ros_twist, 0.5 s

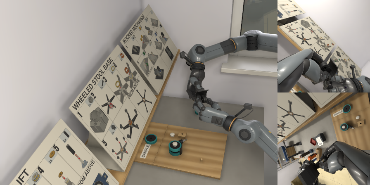R 565 -88 1163, -19 98 0, 38 7 -92, 0, tips 17 41 123, 25 61 125, 6 51 121, -13 42 59. L 558 -37 1182, 24 -97 -1, -95 -24 -19, 7, tips 18 -33 123, 25 -58 125, 6 -56 123, -14 -43 57. Base. Camera 715 948 1956, 8 -81 -59, -99 -3 -10

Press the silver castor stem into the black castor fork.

right_twist: {linear: {x: 0.007, y: -0.036, z: -0.004}, angular: {x: 0.00, y: 0.00, z: 0.00}}
right_gripper: {position: 0.000}
right_thumb: {thumb_x: 0.000, thumb_y: 0.000, thumb_z: 0.000}
right_index: {index_x: 0.000, index_y: 0.000, index_z: 0.000}
right_middle: {middle_x: 0.000, middle_y: 0.000, middle_z: 0.000}
right_ring: {ring_x: 0.000, ring_y: 0.000, ring_z: 0.000}
left_twist: {linear: {x: 0.000, y: 0.000, z: 0.000}, angular: {x: 0.00, y: 0.00, z: 0.00}}
left_gripper: {position: 0.000}
left_thumb: {thumb_x: 0.000, thumb_y: 0.000, thumb_z: 0.000}
left_index: {index_x: 0.000, index_y: 0.000, index_z: 0.000}
left_middle: {middle_x: 0.000, middle_y: 0.000, middle_z: 0.000}
left_ring: {ring_x: 0.000, ring_y: 0.000, ring_z: 0.000}
cmd_vel: {linear: {x: 0.000, y: 0.000}, angular: {z: 0.000}}
